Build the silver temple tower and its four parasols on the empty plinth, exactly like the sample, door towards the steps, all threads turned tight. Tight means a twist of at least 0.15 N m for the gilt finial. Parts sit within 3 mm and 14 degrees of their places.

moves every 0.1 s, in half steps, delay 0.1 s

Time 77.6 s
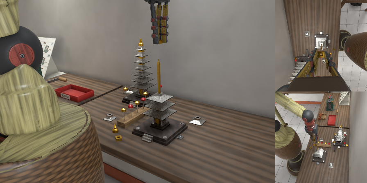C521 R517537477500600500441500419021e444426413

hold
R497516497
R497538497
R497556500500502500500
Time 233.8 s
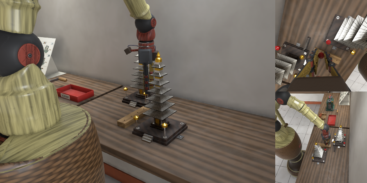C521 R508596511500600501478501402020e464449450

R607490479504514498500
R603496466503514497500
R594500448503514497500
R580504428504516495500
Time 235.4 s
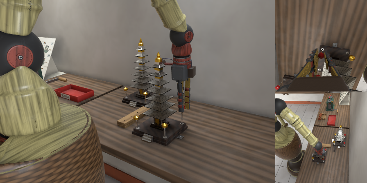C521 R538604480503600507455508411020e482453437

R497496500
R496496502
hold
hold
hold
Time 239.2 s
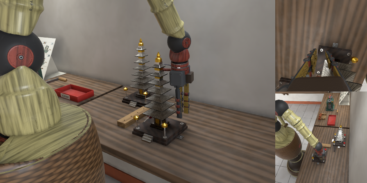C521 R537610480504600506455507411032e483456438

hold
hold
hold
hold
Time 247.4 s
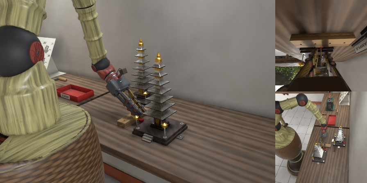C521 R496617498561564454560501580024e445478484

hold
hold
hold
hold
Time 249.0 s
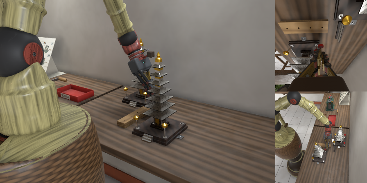C521 R515604508535590472560502580003e459460469

R596506496537498546500
R594510484536498545500
R591516471535500542500
R584520463534500541500
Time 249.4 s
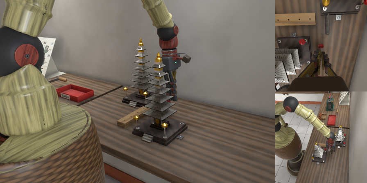C521 R537606506499600500559501580003e486460455

R581524458532500539500
R575524458529500537500
R558536467523500529500
R533546478515500520500
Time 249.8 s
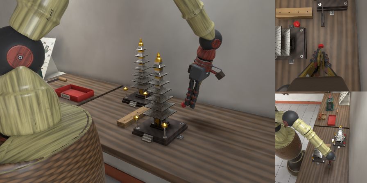C521 R552611499476595518559500580003e502469447

R513544490508500509500
R500532497
R496516499
hold
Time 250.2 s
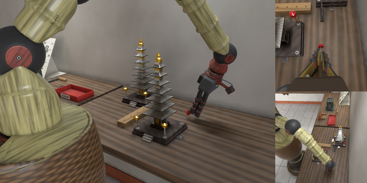C521 R555620497469592523559500581003e511480444

hold
hold
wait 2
R494496501
hold
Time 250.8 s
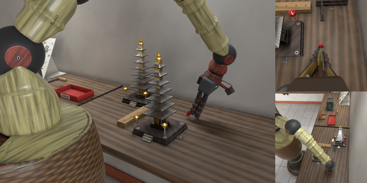C521 R555620497470593523559500580003e511480445

R494496501
hold
hold
R498504499
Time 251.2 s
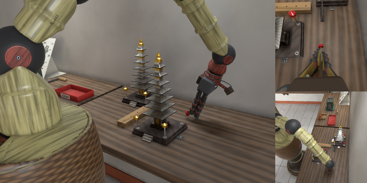C521 R554620497470593523559500580003e511480445

R500510500500500500516
hold
R497500500
hold
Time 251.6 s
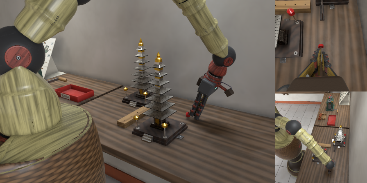C521 R555622497470593522559500580003e512482445

hold
hold
hold
hold
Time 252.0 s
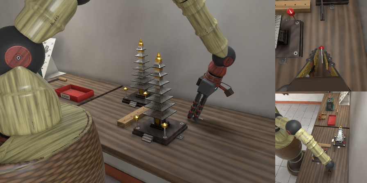C521 R555622497470593523559500580022e511482445

hold
hold
R498476499
R500454500498500499516
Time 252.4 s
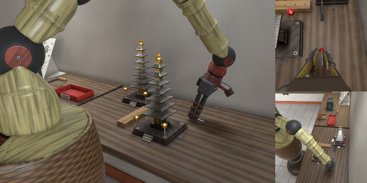C521 R555622497470593522559500580022e511482445

R505440509492500488500
R507444516482500478500
R510452526471500463500
R507466526462498451500
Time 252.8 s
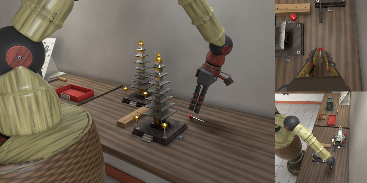C521 R556612499477596517560500580022e506473446

R494480521459498446500
R480494509459498443500
R467510499462498446500
R461524494465498451500
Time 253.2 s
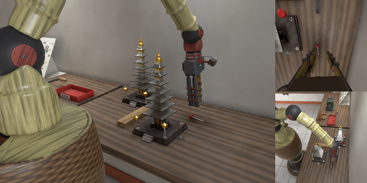C521 R556608502512599490559501581038e491466457

R471532494477498465500
R484532497487498481500
R497520497495500493500
hold
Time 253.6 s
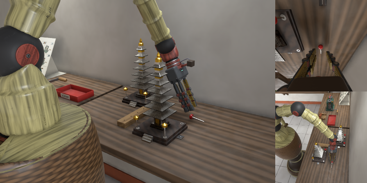C521 R550615502537589473558501582038e483472467

R500498497
hold
hold
hold
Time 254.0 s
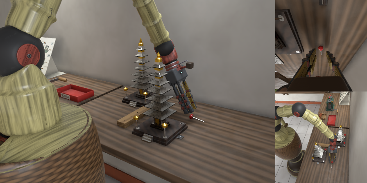C521 R550616502537589473558500582038e483472467

R500498497
R501498496
hold
hold
hold
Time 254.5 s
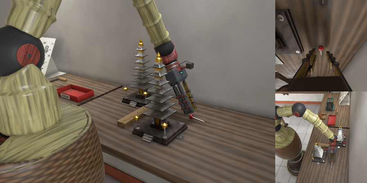C521 R550616502537589473558500582038e483472467

R501506496
R505516494501498498500
R505524494
R501522496
R500520497
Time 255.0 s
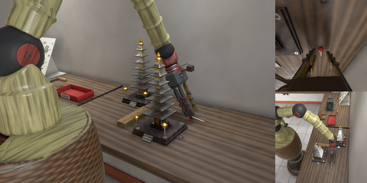C521 R551620501538589474557500582038e484475468

R498516499502500501462
R498508499
R500502497
hold
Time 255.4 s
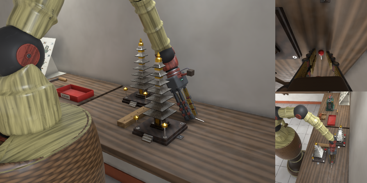C521 R550623501537589474557500582038e485477469

hold
hold
hold
hold
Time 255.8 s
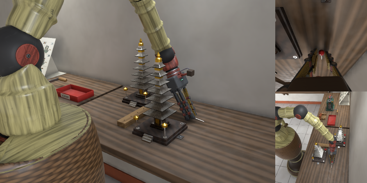C521 R550623501537589474557500582022e485477469

hold
R500482500
R500464500
R500442497502498501500
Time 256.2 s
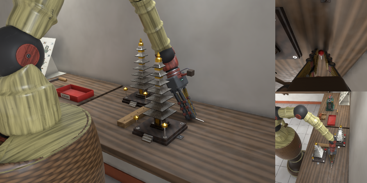C521 R551622501537589474557500582021e484475468

R496432489504498508500
R492432481514494524500
R490440471524490540500
R491450467529486550500
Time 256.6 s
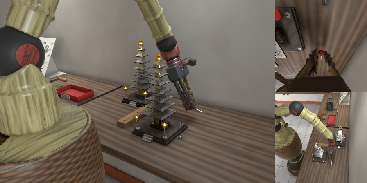C521 R550610500531593479555500583021e483466462

R492460465531486551500
R490470468531486554500
R487478466530484558500
R487482466530482561500
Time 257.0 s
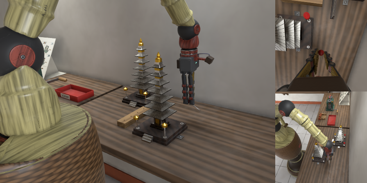C521 R548602493498600500547500588021e491457447

R485488465529484562500
R485492465528484564500
R484496463525484564500
R484502463522484562500
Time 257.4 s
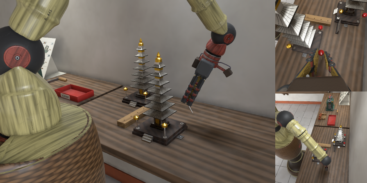C521 R545600486456588517536501593021e507467438

R484510466518486556500
R486520476514488543500
R489528488509494523500
R491524495504498508500
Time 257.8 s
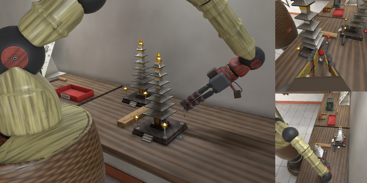C521 R543603479423561520526500597021e523491435

R494512498
hold
hold
hold
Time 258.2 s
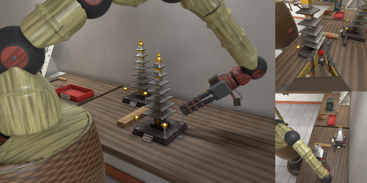C521 R542605479422559521526500597021e524493435

hold
hold
R494496501
hold
R494496501
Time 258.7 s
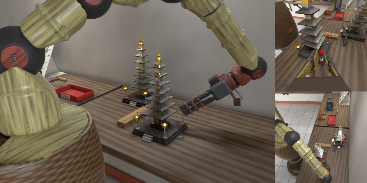C521 R542605479422559521526500597021e524493435

hold
R497496500
hold
R497498500499500502500
R497498500497500503500
R496500502499500504500
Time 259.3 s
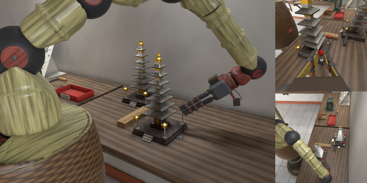C521 R542606479422559520526501597021e524493436

R496500502499500504500
hold
R497500500
R496504499
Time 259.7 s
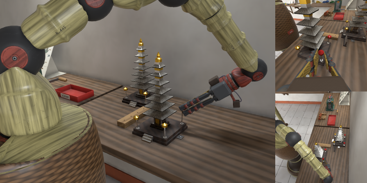C521 R542606480420557520526502597021e524495436

R496506499
R498504499
R498502499
R497500500
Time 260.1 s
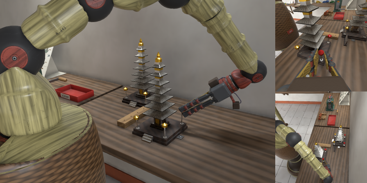C521 R542608479420557520526502597021e525496436

R497500500
R497502500
R498504499
R498506499
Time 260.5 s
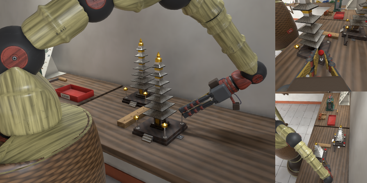C521 R542609480420557520526502597021e525497436

R500506500
R500506500
R499504502
R497502500
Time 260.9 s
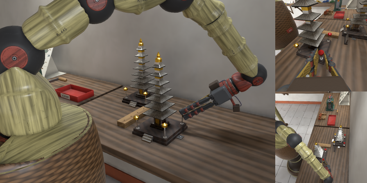C521 R542611479420557520525502597021e526499437

hold
hold
R497496500501500498511
hold
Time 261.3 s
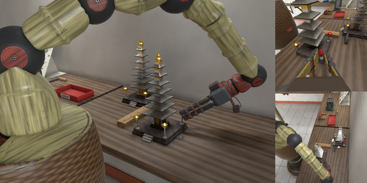C521 R542611479420557520525502597021e526500437

hold
hold
hold
hold
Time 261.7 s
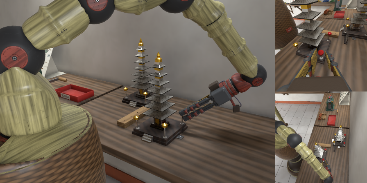C521 R542611480420557520525502597032e526499437

hold
R498498499
hold
hold
hold
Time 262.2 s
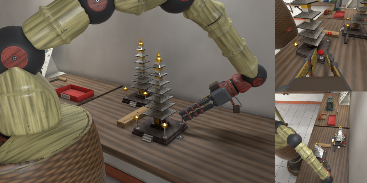C521 R542611479420557520525502597032e526499437

R512484495
R528472494498502499503
R533462507498514496500
R527460524498530493500
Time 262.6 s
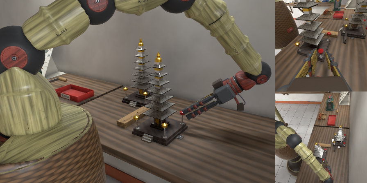C521 R547607480422558522529502596032e526498435

R519458544496548489500
R513458560493562486500
R512456567491568485500
R511456569489568485500
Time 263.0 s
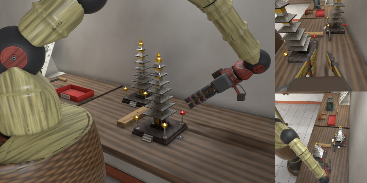C521 R551601489438565544559503580035e522486432

R512456567487568487500
R512456567486568489500
R512456567485568490500
R511456566484570495500
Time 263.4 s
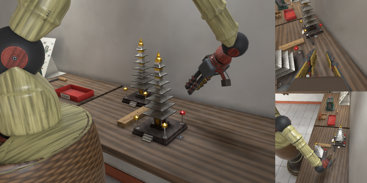C521 R554591505474575561593502537035e505463433

R511456566483570496500
R511456563483568496500
R507460558483568499500
R501466550483566502500
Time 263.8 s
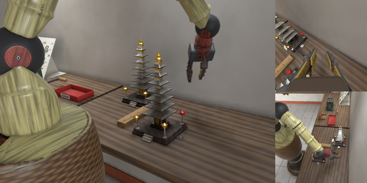C521 R557584516501582557600502495035e494454437

R495474535486556501500
R491482524489546501500
R489488514492542504500
R488490508492538504500
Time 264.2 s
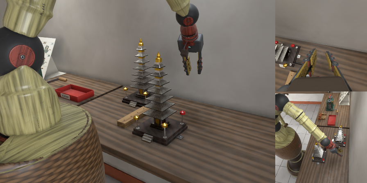C521 R556580523520587545590501457035e484447443

R485494503493536505500
R482498500493536505500
R481500498492538506500
R477502494492540506500
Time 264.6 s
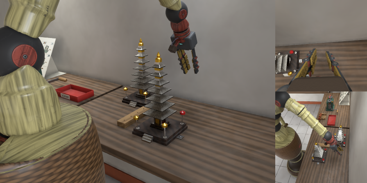C521 R552580524528591532574501433035e479443448

R472504487492544509500
R466506482492548509500
R459512474491556511500
R450518467491564514500
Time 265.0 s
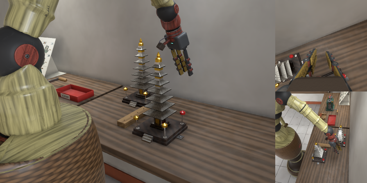C521 R546582521530594517547501412035e475443452

R442522463495568516500
R441522462497568516500
R440522463499568517500
R442522463500568518500
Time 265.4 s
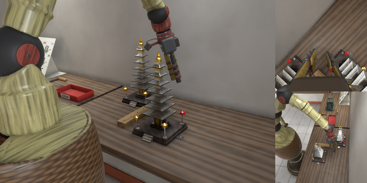C521 R535586515525597502506501400035e472444454

R442524463502568520500
R441522462505568519500
R441520465506566518500
R441522465507566516500
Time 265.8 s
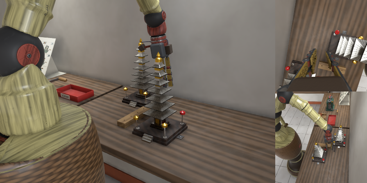C521 R523591508512599495458500409035e472444455

R444528467510562513500
R452532471511556512500
R470532480508536509500
R486532489503516505500
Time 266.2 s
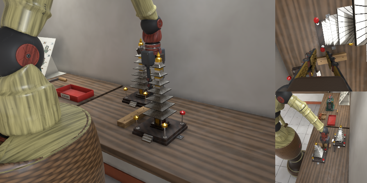C521 R512598502501600499424500435035e472444453

R498520496
R500506497500502500500
hold
R498496496
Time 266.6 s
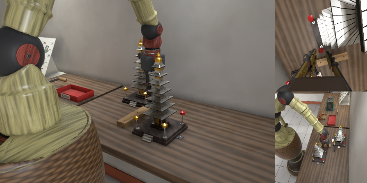C521 R511602501500600499421500438035e473446454

hold
hold
R501498498
R503498497
